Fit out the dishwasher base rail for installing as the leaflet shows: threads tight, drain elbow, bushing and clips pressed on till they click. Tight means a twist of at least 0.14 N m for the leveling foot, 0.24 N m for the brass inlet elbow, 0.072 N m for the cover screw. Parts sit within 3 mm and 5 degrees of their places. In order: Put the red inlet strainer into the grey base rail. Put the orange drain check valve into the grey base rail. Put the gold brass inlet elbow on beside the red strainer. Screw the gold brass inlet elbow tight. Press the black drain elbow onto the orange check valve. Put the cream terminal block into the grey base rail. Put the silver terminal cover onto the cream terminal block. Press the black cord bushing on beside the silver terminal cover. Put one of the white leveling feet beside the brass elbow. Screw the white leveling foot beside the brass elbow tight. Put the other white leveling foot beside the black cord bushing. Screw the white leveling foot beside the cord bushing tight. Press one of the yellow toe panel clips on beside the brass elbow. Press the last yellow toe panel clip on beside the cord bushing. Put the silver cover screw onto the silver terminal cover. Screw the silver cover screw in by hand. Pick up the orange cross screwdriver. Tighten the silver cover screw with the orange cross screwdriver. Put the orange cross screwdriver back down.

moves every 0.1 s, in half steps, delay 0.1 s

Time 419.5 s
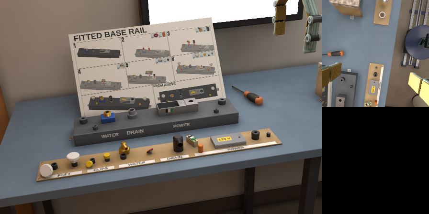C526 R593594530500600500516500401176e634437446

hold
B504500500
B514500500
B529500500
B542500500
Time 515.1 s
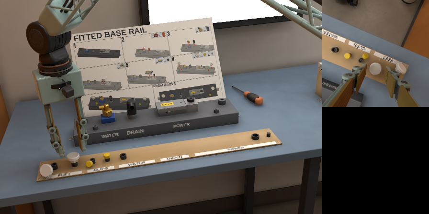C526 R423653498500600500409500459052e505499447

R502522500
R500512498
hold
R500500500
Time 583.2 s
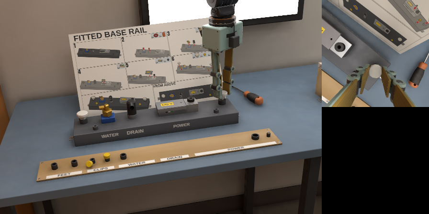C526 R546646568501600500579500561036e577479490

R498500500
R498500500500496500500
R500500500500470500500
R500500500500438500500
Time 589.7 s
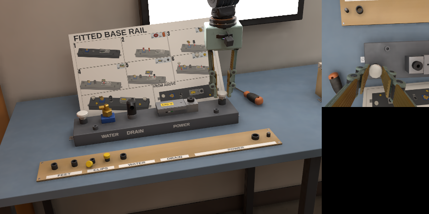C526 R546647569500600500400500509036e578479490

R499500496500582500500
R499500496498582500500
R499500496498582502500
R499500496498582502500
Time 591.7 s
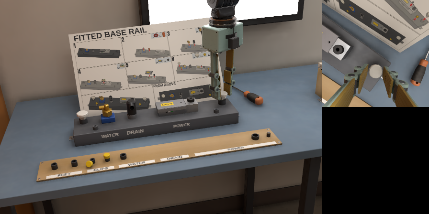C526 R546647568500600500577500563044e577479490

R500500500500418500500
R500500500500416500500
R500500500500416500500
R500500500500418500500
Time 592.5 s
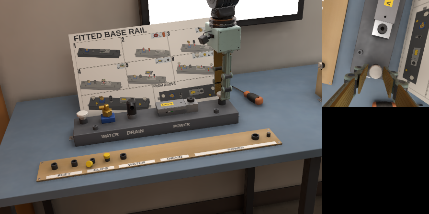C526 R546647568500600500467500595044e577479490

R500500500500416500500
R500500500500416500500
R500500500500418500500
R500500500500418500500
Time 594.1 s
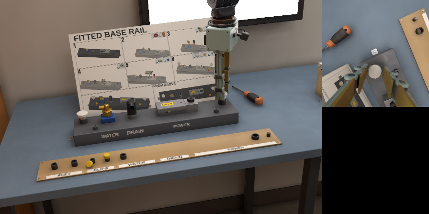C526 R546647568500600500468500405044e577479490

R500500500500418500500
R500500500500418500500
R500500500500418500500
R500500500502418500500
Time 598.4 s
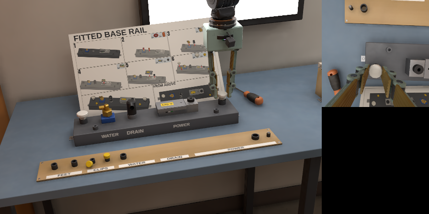C526 R546647569500600501400500501036e577479490

R499500496498582502500
R499500496500584500500
R499500496500584502500
R499500496500582502500
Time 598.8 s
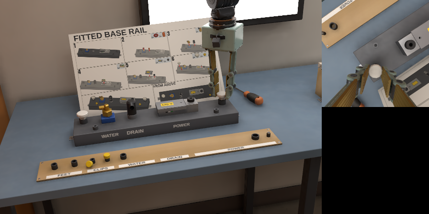C526 R546647569500600501419500559036e577480490

R499500496498582502500
R497500497500582502500
R497500497500582502500
R497500497500582502500
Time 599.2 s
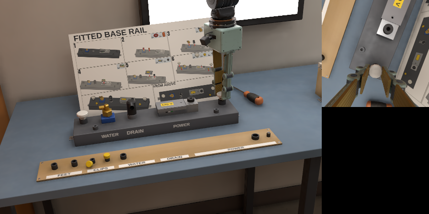C526 R547647568501600500469500595036e577480490

R497500497500584502500
R497500497500584502500
R497500497500582502500
R496500499500582502500
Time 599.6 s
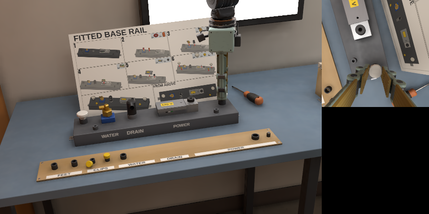C526 R547647568501600500530500595036e577480490

R498500500500582502500
R498500500500572502510
R498500500500542500508
hold
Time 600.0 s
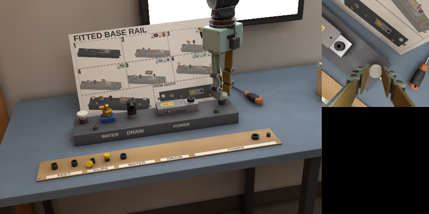C526 R546648568500600500578500563036e577480490

hold
R500500500502488502500
R500500500500458502500
R500500500500430500500
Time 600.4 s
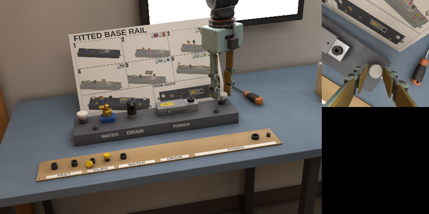C526 R546648568500600500580500560044e577480490

R500500500500418500500
R498500500500416500500
R500500500500416500500
R500500500500418500500
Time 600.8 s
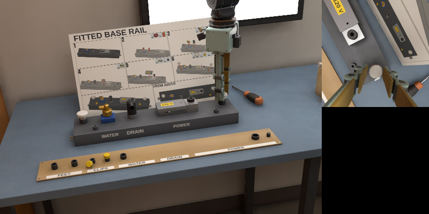C526 R546647568500600500535500594044e577480490

R500500500500418500500
R500500500500418500500
R500500500500418500500
R500498500500418500500
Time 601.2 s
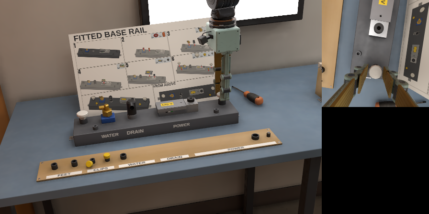C526 R546648568500600500475500597044e577480490

R500500500500416500500
R500502500500416500500
R500500500500418500500
R500500500500418500500
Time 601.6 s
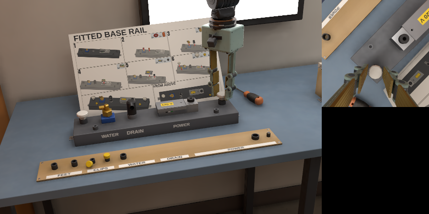C526 R546648568500600500423500564044e577480490

R500500500500418500500
R500500500500418500500
R500500500500416500500
R500500500500416500500
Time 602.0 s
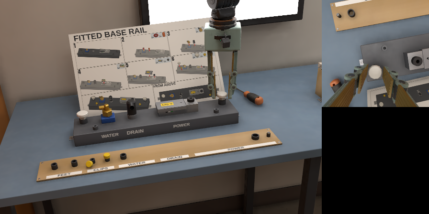C526 R546648568500600500400500508044e577480490

R500500500500418500500
R500500500500418500500
R500500500500418500500
R500500500500418500500
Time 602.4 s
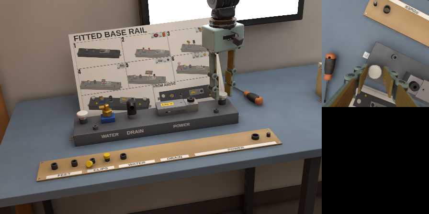C526 R546648568500600500415499448044e577480490

R500500500500416500500
R500500500500416500500
R500500500502418500500
R500500500502418500500
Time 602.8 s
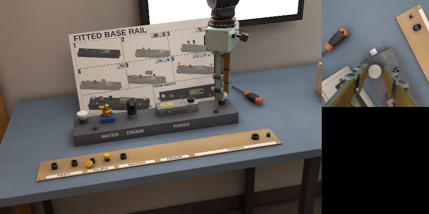C526 R546648568500600499461499408044e577480491

R500500500500418500500
R500500500500418500500
R500500500500418500500
R500498500500416500500
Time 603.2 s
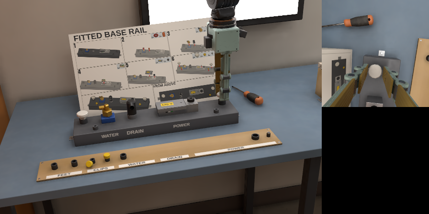C526 R546648568500600500521500402044e577480490

R500500500500416500500
R500500500500418500500
R500500500500418500500
R500500500500434500500
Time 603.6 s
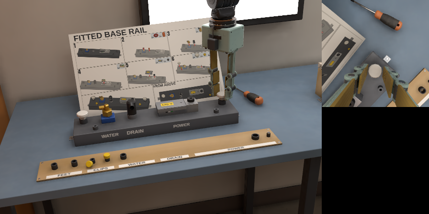C526 R546647568500600500574500433044e577480490

R500500500500466500500
hold
R500500500500500500500
R500500500500500500485
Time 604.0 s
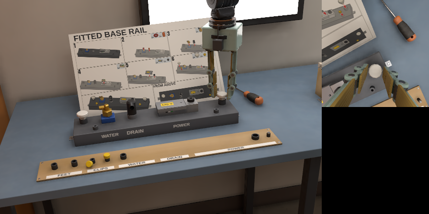C526 R546647568500600500591500459044e577480490

hold
hold
hold
hold
hold
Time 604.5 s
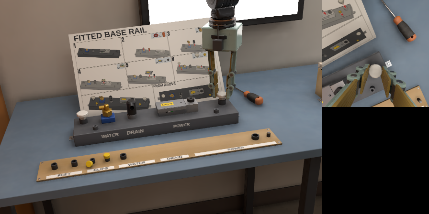C526 R546647568500600500591500459036e577480490

R500500500500516500500
R500500500500548500500
R500500500500572500500
R500500500500580500500
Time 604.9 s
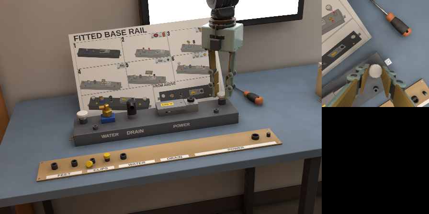C526 R546648568500600500579500439036e577480490

R500500500500582500500
R500500498500582500500
R502500498500582500500
R502500498500582500500
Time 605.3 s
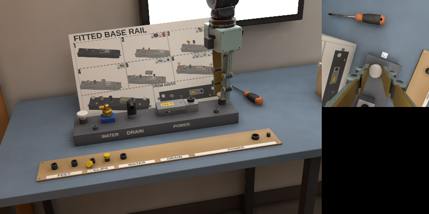C526 R546648568500600500530500405036e577480490

R502500498500582500500
R500500498500580500500
R500500498500580500500
R501500496500582500500
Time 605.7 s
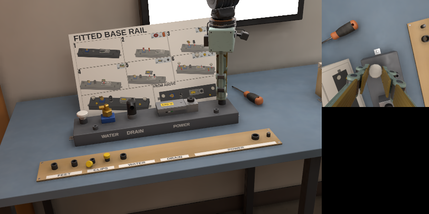C526 R546648568500600500470500405036e577480491

R503500497500582500500
R503500497500582500500
R501500496498582500500
R501500496498582500500
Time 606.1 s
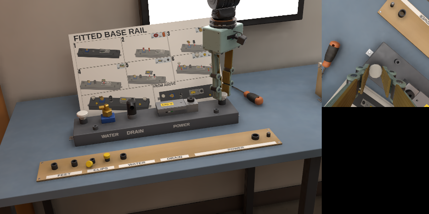C526 R546648569499600501420500439036e577480490

R501500496498580500500
R501500496498580500500
R501500496498582500490
R499500496498582500500
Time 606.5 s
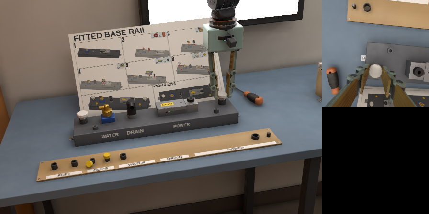C526 R546648569500600501400500495036e577480490

R499500496498582500500
R499500496498582500500
R499500496498582502500
R499500496498582502500
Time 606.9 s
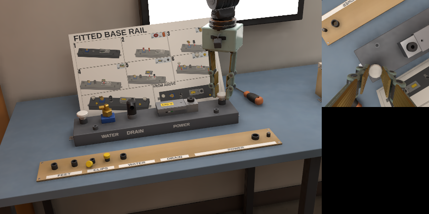C526 R546648569500600501416500554035e577480490

R499500496498580502500
R499500496500580502500
R497500497500582502500
R497500497500582502500
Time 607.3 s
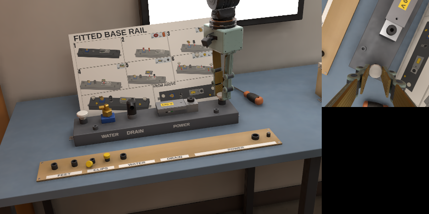C526 R547648568500600501462499592035e577480490

R497500497500582502500
R497500497500582502500
R498500498500584502500
R500500498498576500500
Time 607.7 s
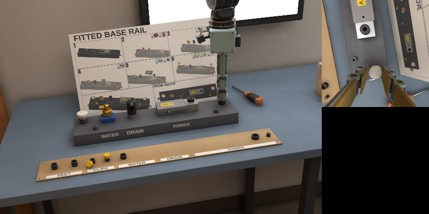C526 R546648568500600501519499598036e577480490

R503500497498546500500
hold
hold
R501500496500504500510
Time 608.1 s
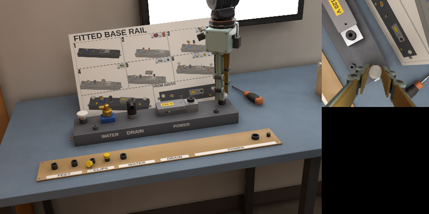C526 R546648568500600500544500590036e577480491

hold
hold
hold
hold
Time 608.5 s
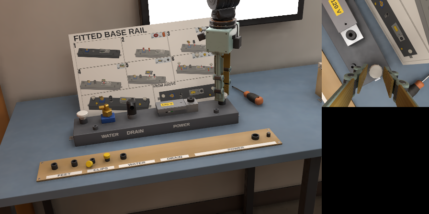C526 R546648568500600500545500589046e577480490

hold
R495478497
R486456491502494498488
R458450470507480497500
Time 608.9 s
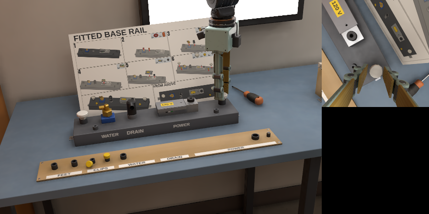C526 R545645568500600501545500589046e577479490

R427466449509466496500
R406484434512458492500
R399492428514456491500
R397498428514454491500
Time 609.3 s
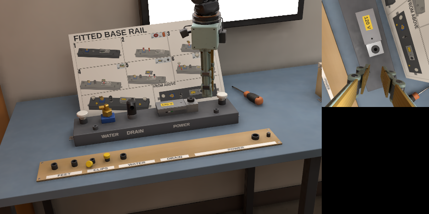C526 R530639557502600509521491597034e569471478

R397498428512454490500
R397498428511454488500
R397500428511454488500
R397500428511454488500
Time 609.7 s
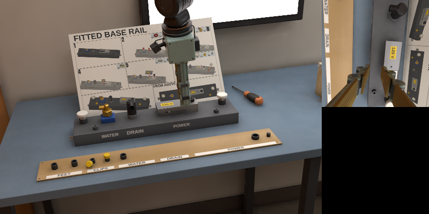C526 R508639541506598520486481597034e554468465

R398500426511456486500
R396500425512456484500
R397500428510456484500
R399500428510456482500
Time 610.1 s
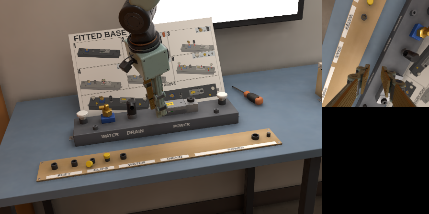C526 R486638525509595531453477585034e538468451

R397500428510456482500
R396502425511458480500
R397500428509458479500
R397500428509458477500
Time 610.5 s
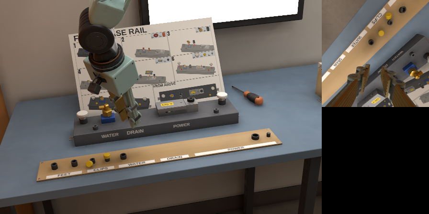C526 R464638510511591541426481564034e523472437

R399504428509458477500
R401516431509460477500
R408528436509464477500
R425550448508472481500
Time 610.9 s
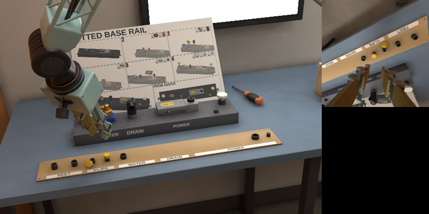C526 R443640495514586550408493538034e508480423

R449566464505480487500
R475562482503488495500
R491544494
R500520500
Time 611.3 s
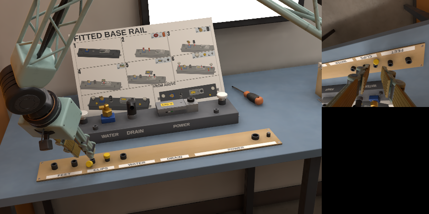C526 R433652488516582554403501526034e495493417

R502508502
hold
hold
R502512511
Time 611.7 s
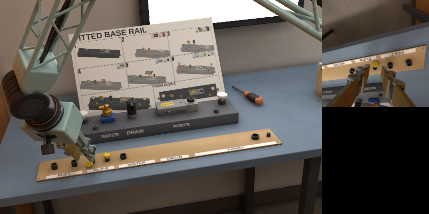C526 R434654488514583555403500526034e494494417

R506524518
R507534524
R507530522500498500500
R504526517
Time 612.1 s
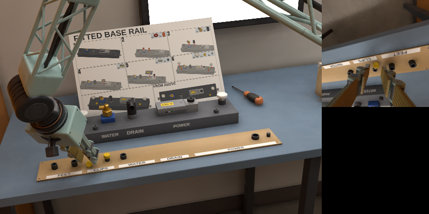C526 R435659492514583554403500526034e493497420

R503520513
R503510507500500502500
hold
hold
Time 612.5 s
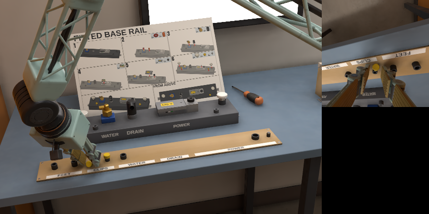C526 R436662494514583554403500525034e492500422

R498500500500500500474
hold
R500500500
hold
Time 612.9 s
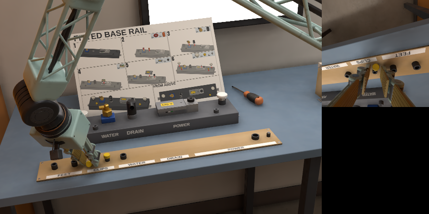C526 R435662494514583554403500525024e493500422

hold
hold
hold
hold
R500478500
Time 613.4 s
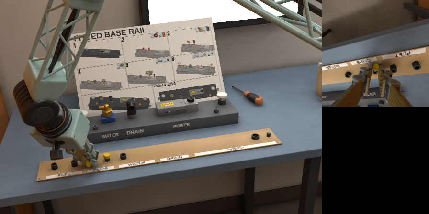C526 R435662494514583554403500525018e493500422

R499456504498500502500
R500438518487500503500
R502438537476500505500
R503452552466500507500
